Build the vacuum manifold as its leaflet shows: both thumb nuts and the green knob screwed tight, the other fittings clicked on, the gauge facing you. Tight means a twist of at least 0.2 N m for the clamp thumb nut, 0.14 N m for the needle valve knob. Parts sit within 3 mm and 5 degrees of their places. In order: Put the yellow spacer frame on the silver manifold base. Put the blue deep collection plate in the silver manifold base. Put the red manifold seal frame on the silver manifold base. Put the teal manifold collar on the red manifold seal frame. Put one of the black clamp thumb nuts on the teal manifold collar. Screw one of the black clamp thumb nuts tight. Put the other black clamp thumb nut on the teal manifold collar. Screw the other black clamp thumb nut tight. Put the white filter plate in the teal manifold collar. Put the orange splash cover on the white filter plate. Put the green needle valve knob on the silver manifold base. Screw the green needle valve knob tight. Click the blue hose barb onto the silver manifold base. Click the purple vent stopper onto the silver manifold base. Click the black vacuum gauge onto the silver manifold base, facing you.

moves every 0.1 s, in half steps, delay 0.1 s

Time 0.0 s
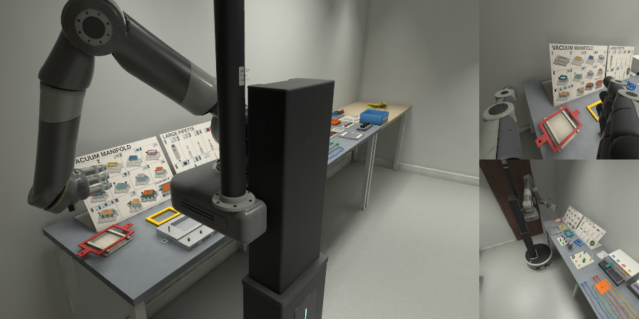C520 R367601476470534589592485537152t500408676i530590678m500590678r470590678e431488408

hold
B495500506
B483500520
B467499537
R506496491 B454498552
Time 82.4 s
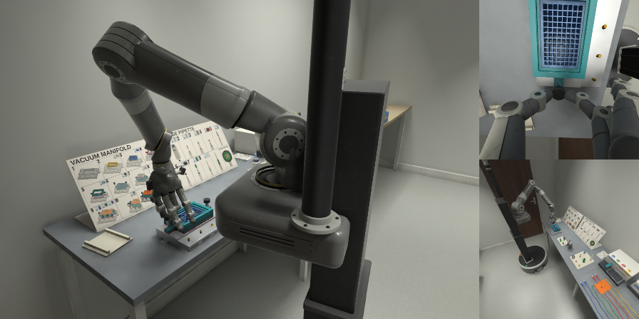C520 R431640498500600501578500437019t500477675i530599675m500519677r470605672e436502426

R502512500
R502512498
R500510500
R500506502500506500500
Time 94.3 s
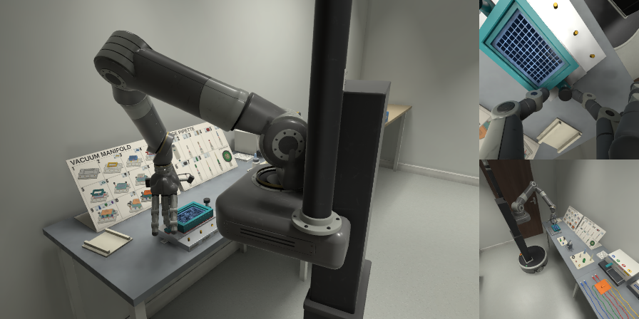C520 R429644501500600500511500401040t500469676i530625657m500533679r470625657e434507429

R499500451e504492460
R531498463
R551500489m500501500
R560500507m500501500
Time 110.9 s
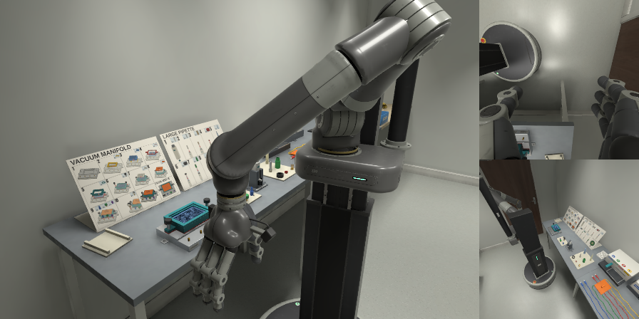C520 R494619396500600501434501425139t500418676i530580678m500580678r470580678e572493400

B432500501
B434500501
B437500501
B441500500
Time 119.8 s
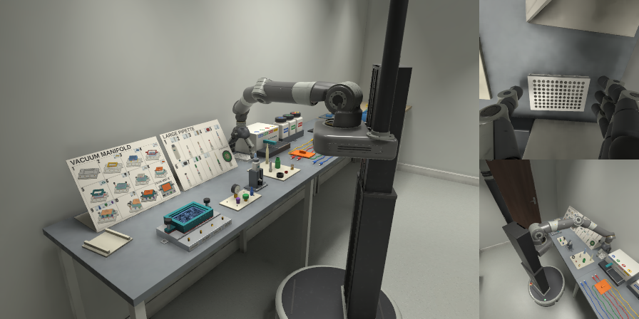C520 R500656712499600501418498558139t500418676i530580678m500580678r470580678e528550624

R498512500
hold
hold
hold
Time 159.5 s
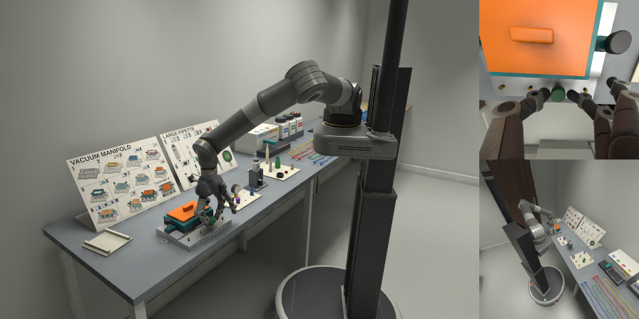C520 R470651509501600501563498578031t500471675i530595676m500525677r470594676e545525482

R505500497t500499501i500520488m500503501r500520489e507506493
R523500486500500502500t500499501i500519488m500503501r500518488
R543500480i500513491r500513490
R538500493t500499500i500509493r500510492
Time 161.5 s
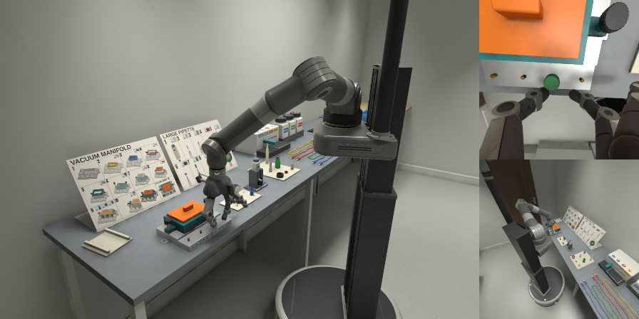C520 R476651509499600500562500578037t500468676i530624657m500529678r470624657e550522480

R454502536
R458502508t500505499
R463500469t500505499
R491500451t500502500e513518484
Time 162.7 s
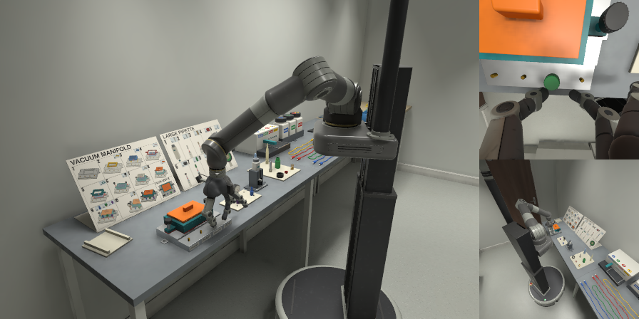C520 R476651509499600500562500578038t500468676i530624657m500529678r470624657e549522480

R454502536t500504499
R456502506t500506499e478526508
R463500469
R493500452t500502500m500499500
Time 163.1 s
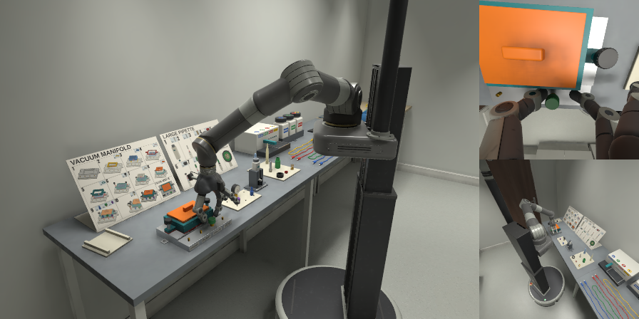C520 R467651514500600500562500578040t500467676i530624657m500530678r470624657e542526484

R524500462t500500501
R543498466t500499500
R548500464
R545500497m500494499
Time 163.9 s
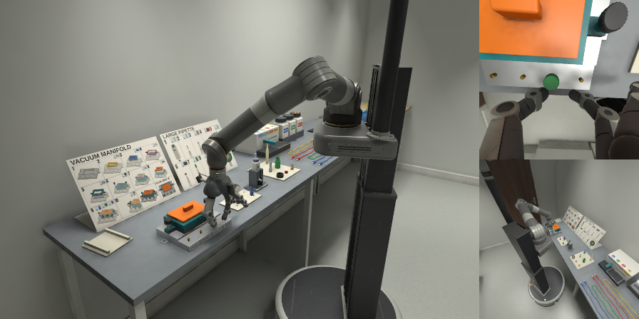C520 R476651509499600500562500578038t500468676i530624657m500529678r470624657e550523479

R454502536t500504500
R456500506t500506499
R461500468t500506499
R493500452t500502500
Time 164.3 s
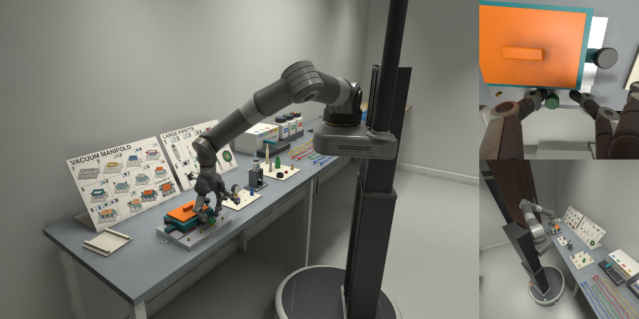C520 R467651514500600500562500578039t500467676i530624657m500530678r470624657e542526483

R524500462
R543498466t500499500
R548500464m500495499
R547500497m500494499e531486486
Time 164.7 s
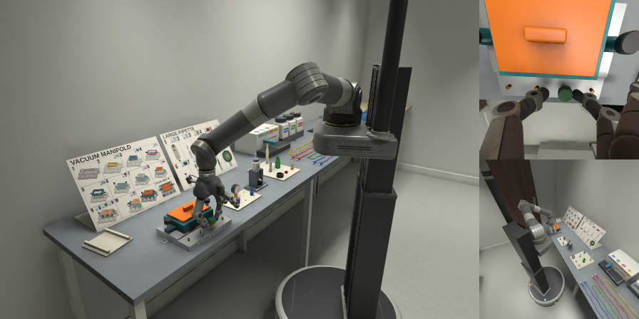C520 R469651506500600500562500578042t500469676i530624657m500534679r470624657e547526480

R540500538m500498500
R507498550
R471498543
R457502534
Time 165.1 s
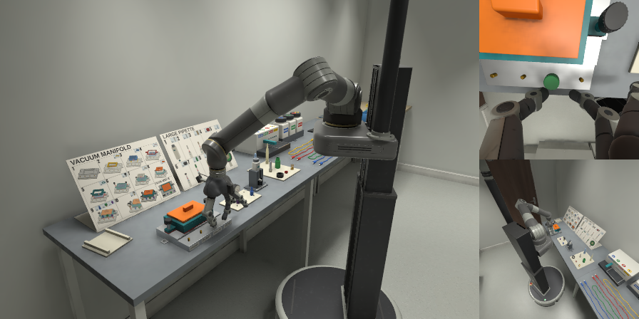C520 R476651509499600500562500578038t500468676i530624657m500529678r470624657e550523479

R454502536
R458502506t500506499
R461500468t500506499
R491500451t500502500
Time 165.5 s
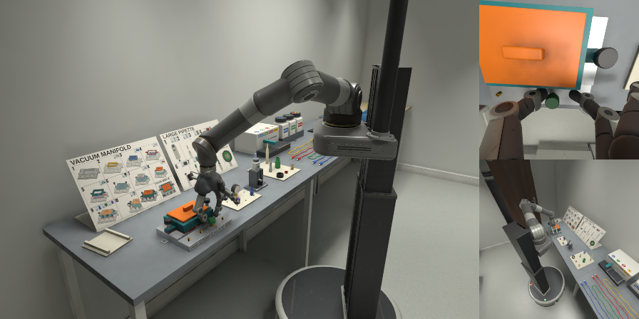C520 R467651514500600500562500578039t500467676i530624657m500529678r470624657e542525484

R524500462
R543498466e542492473
R546500462m500495499e542494473
R533502486m500494498
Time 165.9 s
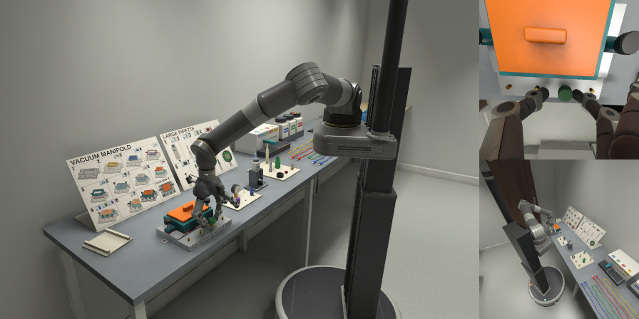C520 R469651506500600500562500578042t500469676i530624657m500534679r470624657e547526480

R515500519m500498499
R491498535
R478500532m500501500
R480500519
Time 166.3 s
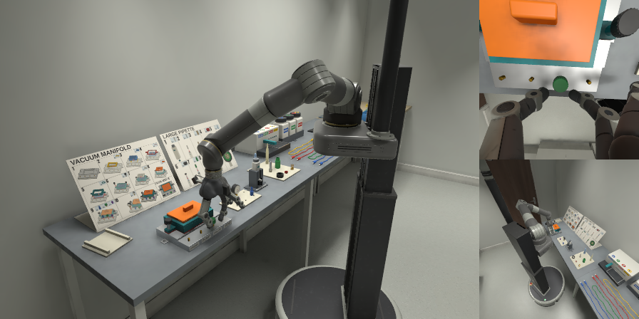C520 R473651507500600500562500578037t500469676i530624657m500529678r470624657e549525479

R493500507
hold
hold
hold
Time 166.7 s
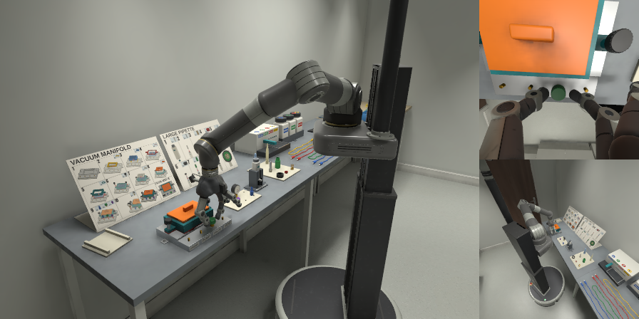C520 R470651509500600500562500578038t500469676i530624657m500529678r470624657e546525481

hold
R523500488
R541500479
R538500491
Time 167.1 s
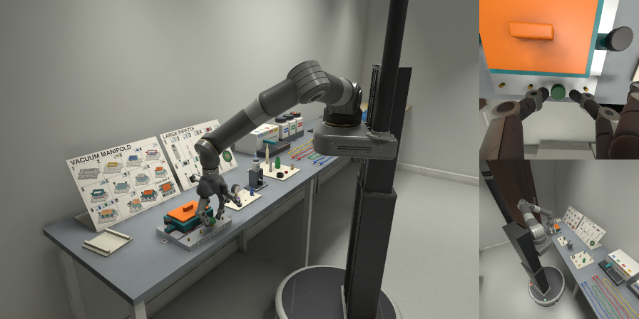C520 R472651508500600500562500578038t500469676i530624657m500530678r470624657e548524480

R520500512
R488500528
R467500536
R456500536
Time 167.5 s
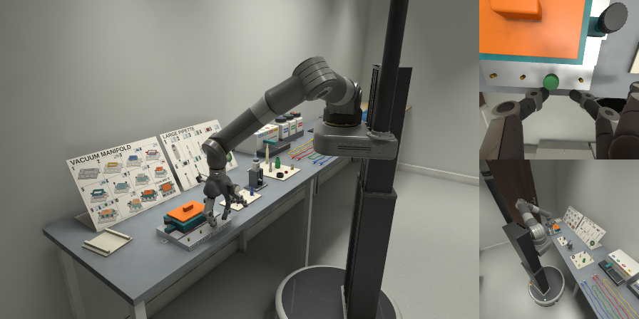C520 R476651509500600500562500578038t500468676i530624657m500530678r470624657e549522480

R454500536t500503499e464520520
R456502506t500506498e476526510
R464500467t500505499e492524498
R493500454t500501500
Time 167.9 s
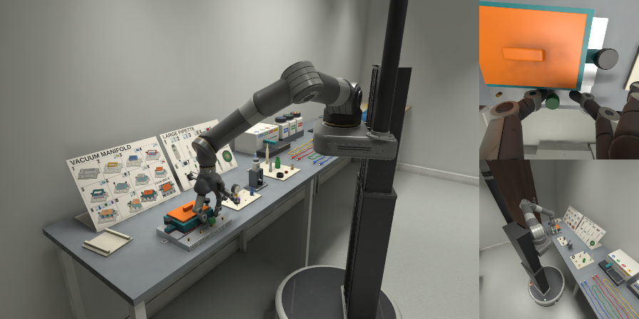C520 R466651514500600500562500578039t500467676i530624657m500530678r470624657e542526483

R524500462
R543498466
R550500465m500495500
R547500497m500494499
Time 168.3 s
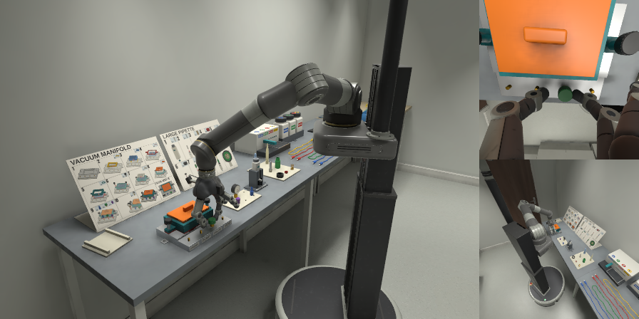C520 R469651506500600500562500578042t500469676i530624657m500534679r470624657e547526480

R538500536
R505498550m500499500
R473500544m500501500
R457502534e461516521
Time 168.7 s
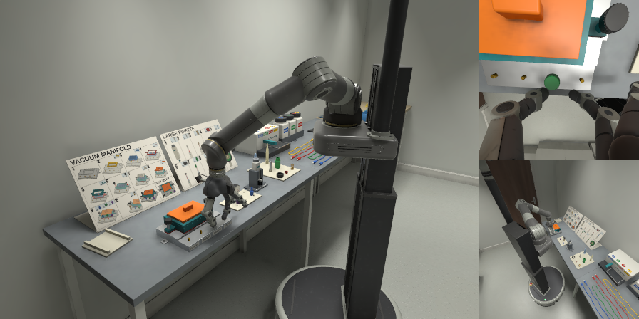C520 R476651509499600500562500578037t500468676i530624657m500529678r470624657e549522480

R454502536e462524519
R458502506t500505499
R461498468t500505499
R491500451t500502499
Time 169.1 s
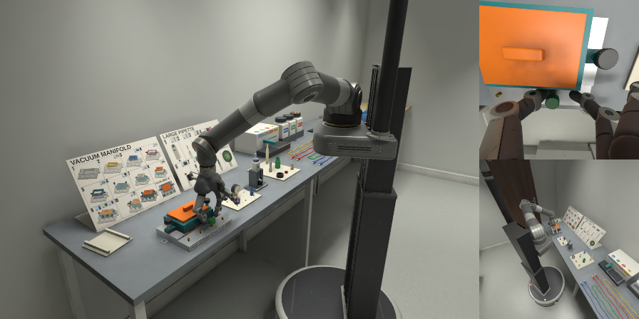C520 R467651514500600500562500578040t500467676i530624657m500530678r470624657e542526483

R524500460
R543498466m500499500
R550500465t500499501m500495500
R547500497m500493499
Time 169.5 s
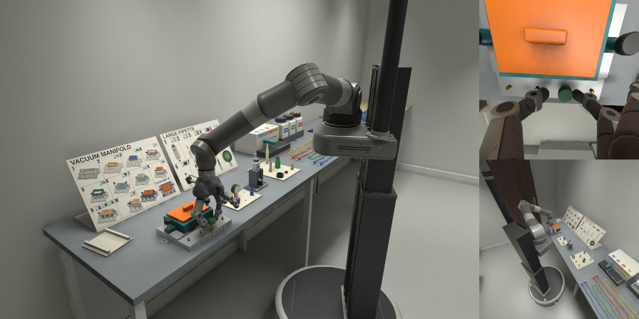C520 R469651506500600500562500578042t500469675i530624657m500535679r470624657e547526480

R540500536m500497500e513482498
R507498550e488492510
R473500544m500501500e466506520
R457502534e459512523
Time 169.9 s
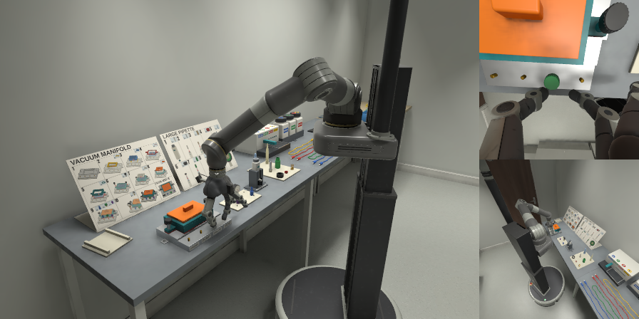C520 R476651509499600500562500578038t500468676i530624657m500529678r470624657e550523479

R450500537t500503499e461518521
R454500507t500506498
R463500469
R493500452t500501500
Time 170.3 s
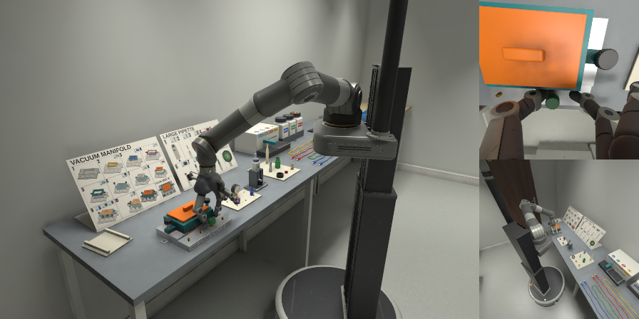C520 R466651514500600500562500578039t500467676i530624657m500530678r470624657e542526483

R524500460
R543498466
R550498465m500495499
R545500497m500494499
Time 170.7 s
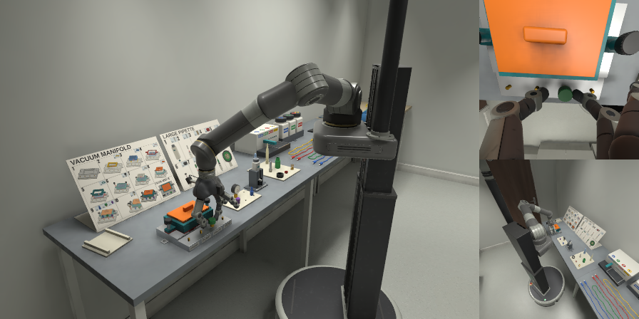C520 R469651506500600500562500578043t500468676i530624657m500534679r470624657e547526480

R538500538
R507498550m500499500
R473500544e468506518
R457502534m500501500e462518519
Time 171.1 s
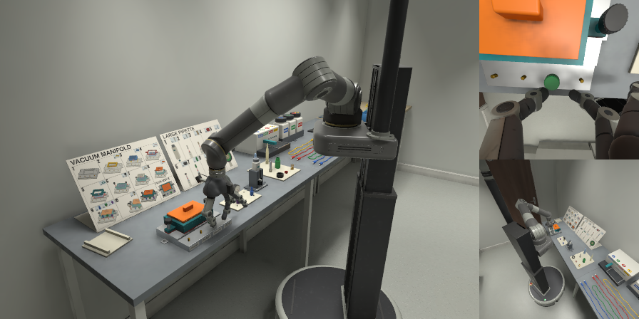C520 R476651509499600500562500578038t500468676i530624657m500529678r470624657e549522480

R454500540
R468500520t500506499
R486500489
R506500467t500502499
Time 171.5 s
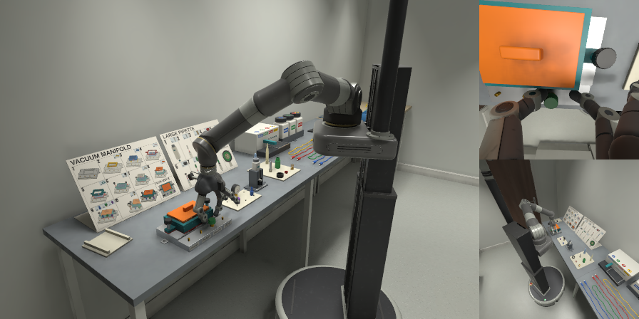C520 R468651515500600500562500578040t500467676i530624657m500530678r470624657e543525483

R520500469500496500500
R515498485500472500500
R505498497500450500500t500499500
R500500500500462500500
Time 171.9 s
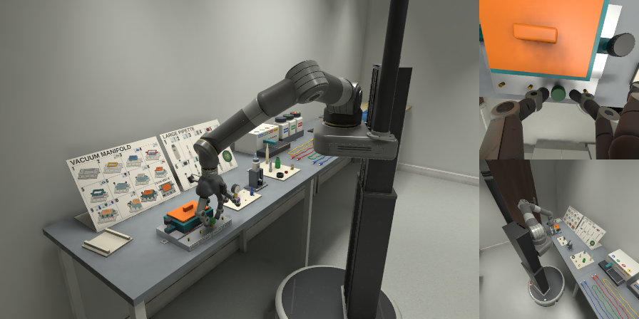C520 R470651509500600500555500583038t500469676i530624657m500530678r470624657e545524482

R500500500
R500500498500498500500
hold
hold
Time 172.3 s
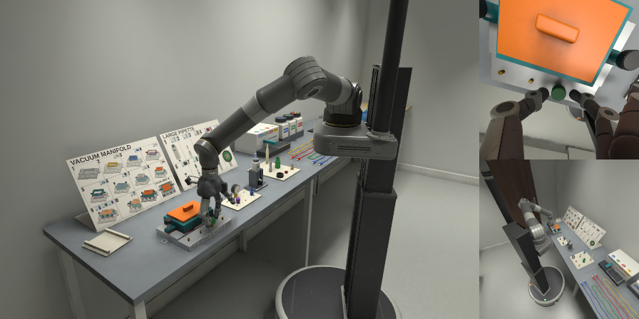C520 R470651509500600500540500592038t500468676i530624657m500530678r470624657e545522483

hold
R500500502t500503500m500496500
R500500502498500498500t500511500m500489500
Rt500508498i500498502m500487496r500498502
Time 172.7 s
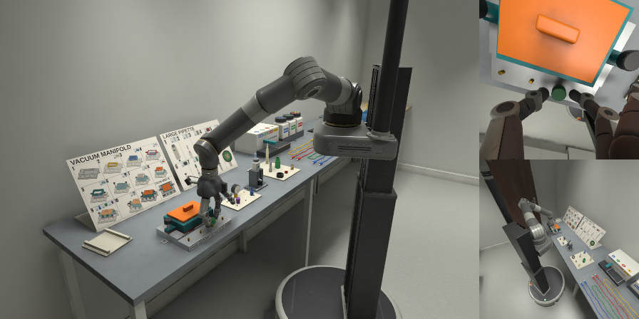C520 R470651509500600500540500592035t500470676i530624657m500528678r470624657e544522483

Rt500501500i500500499m500498500r500501500
Rt500505499i500499500m500492498r500500501
Rt500519493i500498502m500471488r500495504
Rt500532485i500497503m500454474r500493506
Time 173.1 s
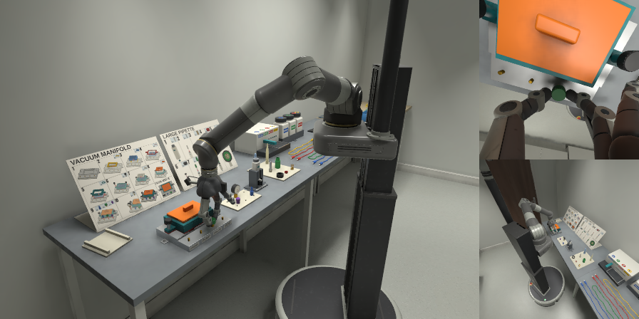C520 R470651509501600500540500592023t500475675i530620661m500521678r470625657e544522484

Rt500535482i500494504m500450468r500491507
R500498500500508500500t500535482i500492506r500494504
R500498500500546500500i500492506r500496503e513520484
R500498500500580502500t500534483i500492505r500499501
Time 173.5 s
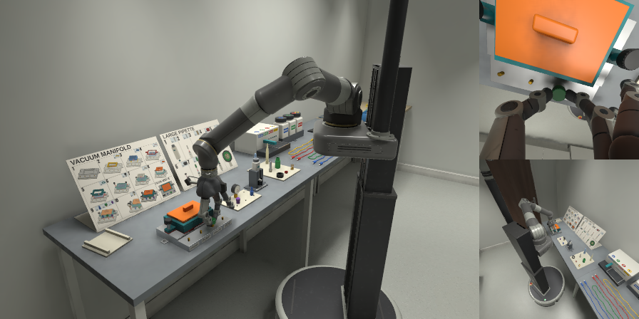C520 R470651509501600500546500589020t500477675i530613666m500520677r470608670e544523483

R500498500500560502500i500493505
R500498502500522500500
Ri500496502r500499500
Ri500501499
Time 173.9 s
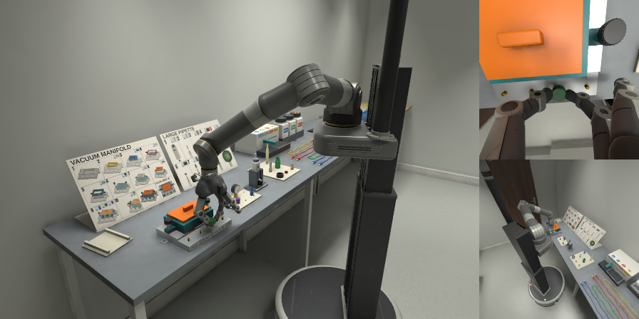C520 R470651509501600500573499569020t500477675i530606671m500520677r470609670e546527480

R500498502500508500500i500502499r500499501
R500498502500540500500i500498501r500495503
R500498502500572502500i500497501r500495503
R499498504500586502500i500499500r500498501
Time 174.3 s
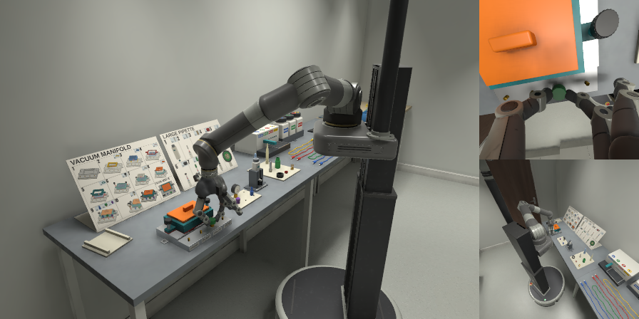C520 R470651508501600500584499555020t500477675i530604672m500520677r470605672e547528479

R498498508500582500500i500497501r500498501e513534484
R496498511500552500500i500495503m500452470
hold
R499496518502506500500t500530485i500496502m500456473r500498501
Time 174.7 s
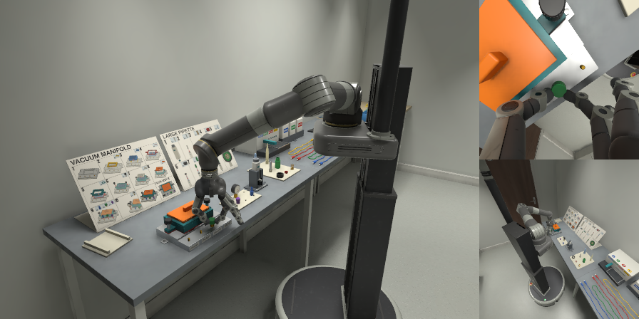C520 R470651507501600499599500513016t500478674i530600674m500517676r470602673e550534476

Rt500529486i500498500m500457474
Rt500528487i500499500m500459476r500498501
Rt500521491i500499500m500468484
R499498516t500507498i500500501m500488496r500501500
Rt500499500m500501500
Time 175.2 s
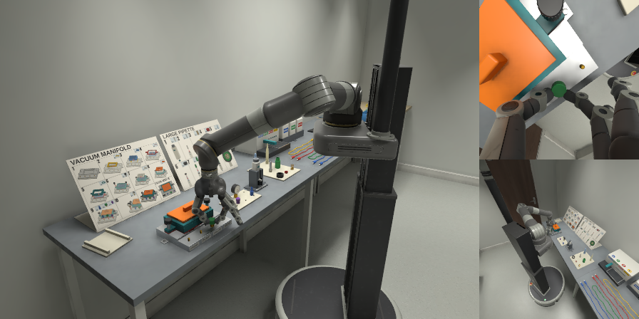C520 R470651507501600499599499512016t500478675i530597675m500518676r470600674e550534476

Rt500498500m500502500
Rt500498499m500502499
R500500510t500497499m500502499r500499500
Rt500494500i500511493m500506500r500508495
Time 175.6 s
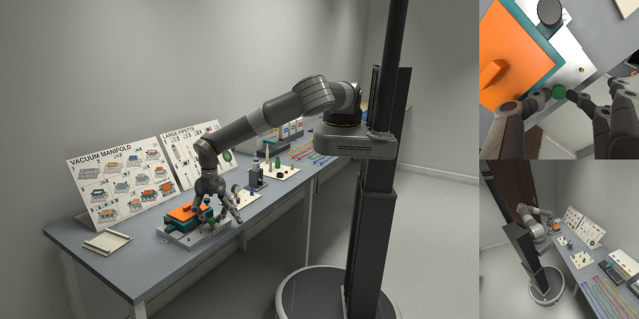C520 R470651509501600499599500511025t500474675i530597676m500522677r470602674e550534476

R500500500t500492501i500514492m500508501r500511493
R500500498i500520487m500506501r500512492
R500498498t500501501i500519486m500498501r500517487
R500490500t500507499i500511491m500487497r500511491
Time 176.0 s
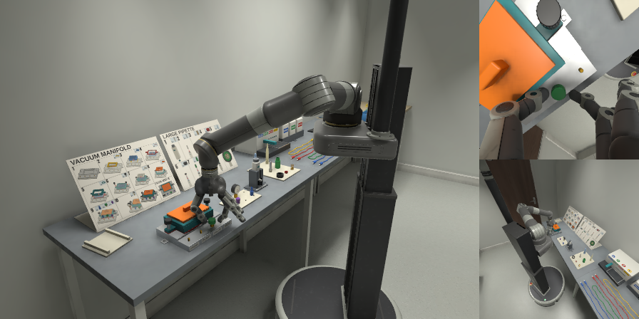C520 R470651509500600500599500511038t500468675i530615665m500529678r470613667e550534476

R501478504t500521493i500502498m500469488r500503497
R506466513502500502500t500533486i500496503m500455475r500494505
R514458525506498503500t500526489i500491507m500466482r500492506
R528460546513496505500t500488505i500509492m500521509r500506495
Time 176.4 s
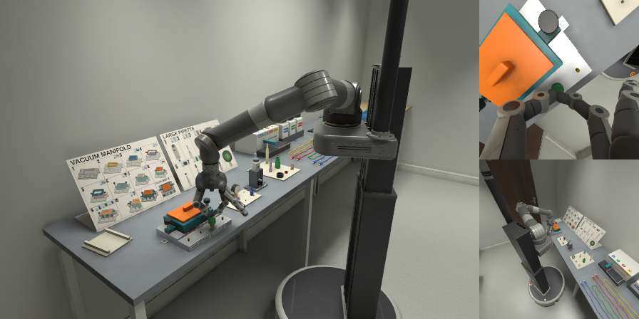C520 R471645510499600501599501511000t500486670i530615665m500503668r470618663e551531476

R542466567521494506500m500521510
R552472587527492507500i500512490
R560478601531492508500i500505496e558510472
R565486608533492508500t500497501i500502498e558524472
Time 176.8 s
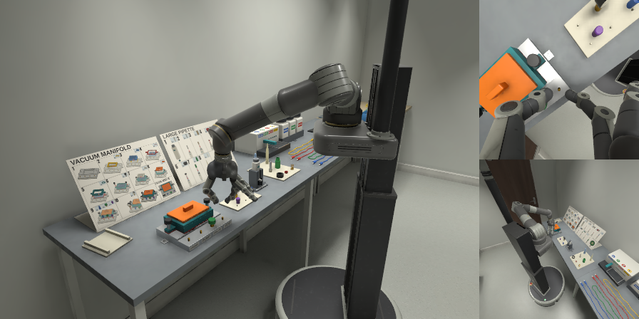C520 R481638527494598517599504517024t500475675i530624658m500523678r470624657e560526472

R566494610533492506500e556536472
R566500610533492506500m500501500
R564504612535492507500
R563510608533492506500
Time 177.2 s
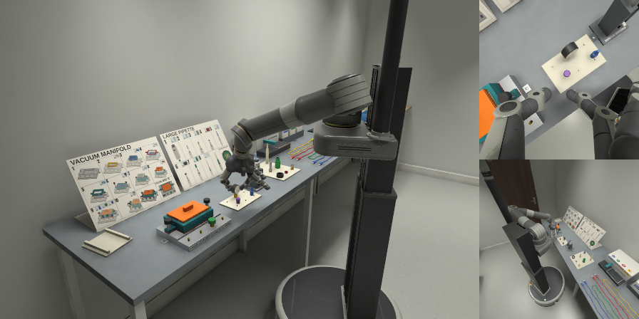C520 R495637551487591539597504524027t500474676i530625657m500524678r470625657e572532467

R558516601531492506500
R552520589528494503500e531580488
R545524574524496503500
R534526557520498504500
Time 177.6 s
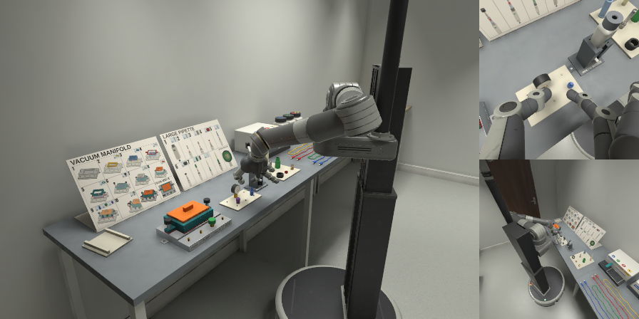C520 R507640572481580557595502530028t500474676i530625657m500524678r470625657e579546464

R525528541514498503500
R514526525508498500500
R506520511
R502512502
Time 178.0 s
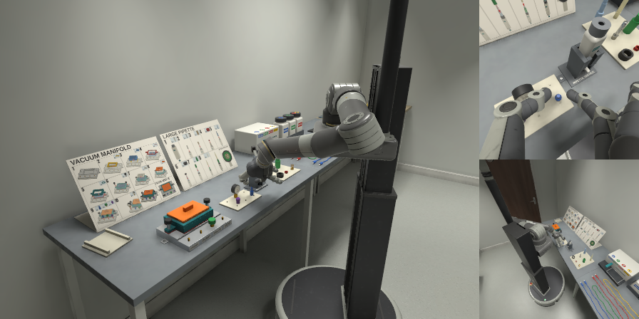C520 R511646580479575563595500532028t500474676i530625657m500525678r470625657e582559463

R502504500
hold
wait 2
R500508500
R498518500502502500500
